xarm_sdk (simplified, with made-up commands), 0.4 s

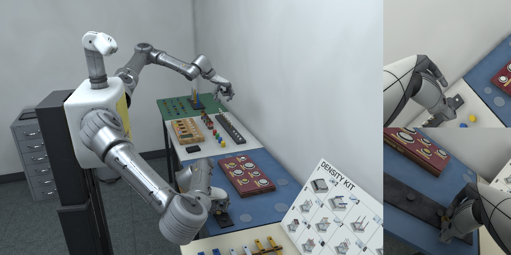R 462 -136 13, 2 4 -100, 99 15 3, 4, tips 17 37 123, 18 66 124, 7 48 68, -11 46 60. L 580 410 292, 0 0 -100, -100 2 0, 14, tips 16 -29 123, 18 -72 124, 7 -47 80, -11 -44 71. Base. Camera 335 -1167 851, 4 91 -40, 100 -7 -6
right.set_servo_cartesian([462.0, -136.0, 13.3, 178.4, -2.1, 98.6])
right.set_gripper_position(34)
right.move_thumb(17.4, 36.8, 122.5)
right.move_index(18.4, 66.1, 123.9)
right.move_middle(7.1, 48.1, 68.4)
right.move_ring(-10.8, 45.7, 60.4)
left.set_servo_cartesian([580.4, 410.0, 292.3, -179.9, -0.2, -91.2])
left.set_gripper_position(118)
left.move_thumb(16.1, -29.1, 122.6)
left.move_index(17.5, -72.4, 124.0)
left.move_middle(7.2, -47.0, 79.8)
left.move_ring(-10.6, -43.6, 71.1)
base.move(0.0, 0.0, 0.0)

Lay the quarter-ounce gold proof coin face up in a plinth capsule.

right.set_servo_cartesian([460.8, -138.0, 25.9, 178.4, -2.1, 98.6])
right.set_gripper_position(0)
right.move_thumb(17.4, 41.8, 120.6)
right.move_index(18.9, 61.1, 121.8)
right.move_middle(7.1, 48.3, 70.1)
right.move_ring(-10.8, 45.7, 61.4)
left.set_servo_cartesian([580.3, 410.0, 292.3, -179.9, -0.2, -91.3])
left.set_gripper_position(119)
left.move_thumb(16.4, -29.9, 122.5)
left.move_index(17.3, -72.3, 124.0)
left.move_middle(7.2, -47.1, 79.9)
left.move_ring(-10.6, -43.6, 71.2)
base.move(-0.1, 0.0, 0.0)
